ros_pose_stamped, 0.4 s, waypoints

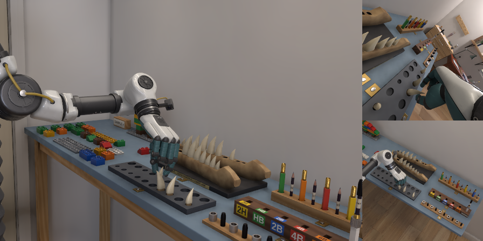R 390 -496 869, -21 -7 -98, 7 -100 5, 11, tips 15 29 125, 15 65 125, 6 44 74, -10 40 66, -22 39 59. Base. Camera -250 -1221 1195, 68 70 -20, 72 -69 4
pose: {position: {x: 0.3899, y: -0.4963, z: 0.8690}, orientation: {x: 0.993, y: 0.034, z: -0.105, w: 0.029}}
gripper: {position: 0.0107}
thumb: {thumb_x: 0.0149, thumb_y: 0.0285, thumb_z: 0.1247}
index: {index_x: 0.0152, index_y: 0.0650, index_z: 0.1254}
middle: {middle_x: 0.0062, middle_y: 0.0436, middle_z: 0.0740}
ring: {ring_x: -0.0097, ring_y: 0.0404, ring_z: 0.0663}
little: {little_x: -0.0216, little_y: 0.0390, little_z: 0.0592}
base: {forward: 0.0000, left: 0.0000, turn_left: 0.000}

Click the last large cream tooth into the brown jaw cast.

pose: {position: {x: 0.3901, y: -0.4962, z: 0.8435}, orientation: {x: 0.994, y: 0.030, z: -0.105, w: 0.028}}
gripper: {position: 0.0025}
thumb: {thumb_x: 0.0150, thumb_y: 0.0357, thumb_z: 0.1248}
index: {index_x: 0.0152, index_y: 0.0591, index_z: 0.1255}
middle: {middle_x: 0.0061, middle_y: 0.0437, middle_z: 0.0742}
ring: {ring_x: -0.0097, ring_y: 0.0403, ring_z: 0.0655}
little: {little_x: -0.0214, little_y: 0.0391, little_z: 0.0591}
